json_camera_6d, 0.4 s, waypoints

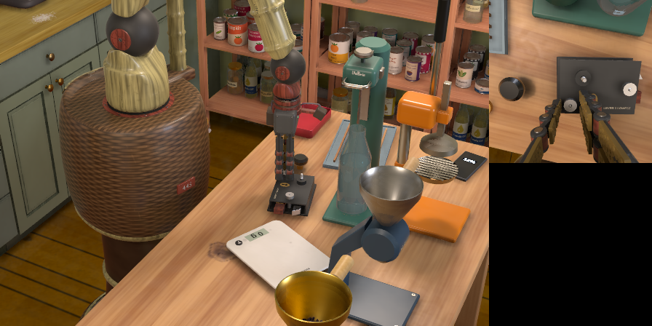R 102 14 1962, 1 85 53, -17 52 -83, 29. Camera 1116, -1 -85 -53
{"arm": {"position": [0.102, 0.014, 1.962], "rotation": [0.985, 0.082, -0.149, -0.170, 0.524, -0.835], "gripper": 0.029}}

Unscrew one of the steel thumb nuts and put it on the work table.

{"arm": {"position": [0.102, 0.014, 1.963], "rotation": [0.986, 0.081, -0.146, -0.167, 0.524, -0.835], "gripper": 0.011}}
